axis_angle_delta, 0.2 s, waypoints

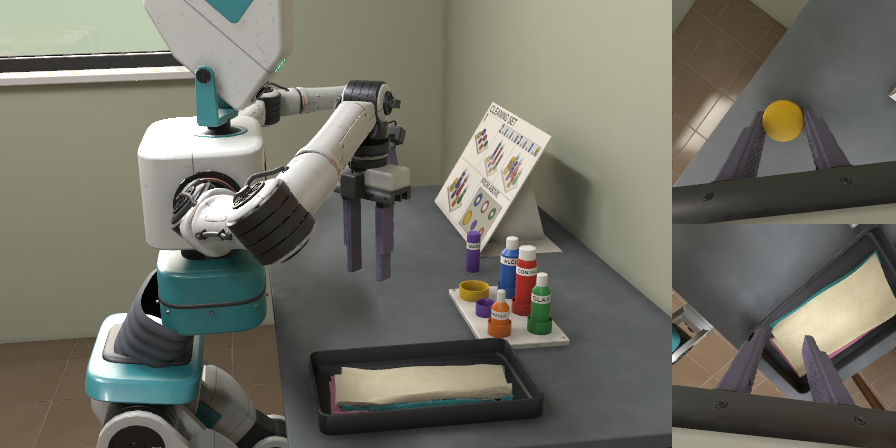R 292 -288 182, 0 0 -100, 64 -77 0, 48. L 501 696 44, 22 22 -95, 71 -71 0, 45. Base. Camera 105 -1472 654, 11 94 -32, 99 -12 -2

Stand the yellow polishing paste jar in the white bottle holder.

left position: 0.0 -0.3 1.9; rotation: -0.02 -0.02 -1.00 0.2; gripper: 4.0
base: 0.0 0.0 0.0
